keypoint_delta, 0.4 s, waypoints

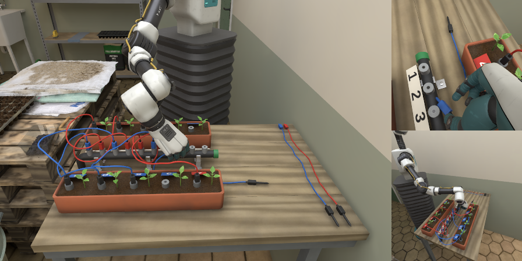R -50 495 668, 3 87 49, 78 29 -55, 12, tips 15 28 124, 16 66 126, 6 44 75, -10 40 66, -22 39 60. Base. Camera 586, 1 53 85, 100 -1 0

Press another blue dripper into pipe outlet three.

R496515512504501500511502494t500500500i500500500m500500500r500500501l500500500 B500500500
